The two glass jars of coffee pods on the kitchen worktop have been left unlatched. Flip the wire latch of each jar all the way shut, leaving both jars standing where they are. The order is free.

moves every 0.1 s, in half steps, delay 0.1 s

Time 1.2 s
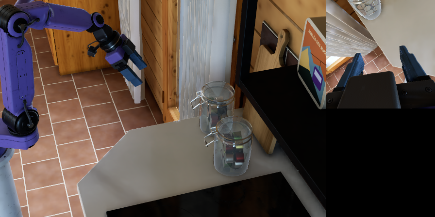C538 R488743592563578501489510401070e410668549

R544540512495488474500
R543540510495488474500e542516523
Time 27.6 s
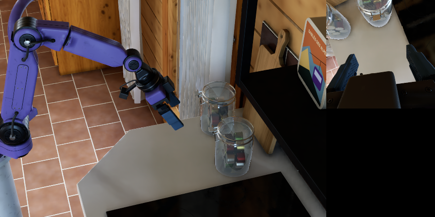C538 R512744548553585504507500400094e420670535

hold
hold
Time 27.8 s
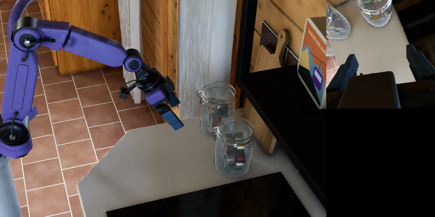C538 R512744548553585504507500400094e420670535

hold
hold
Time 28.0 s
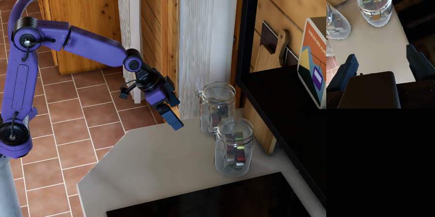C538 R512744548553585504507500400094e420670535

done
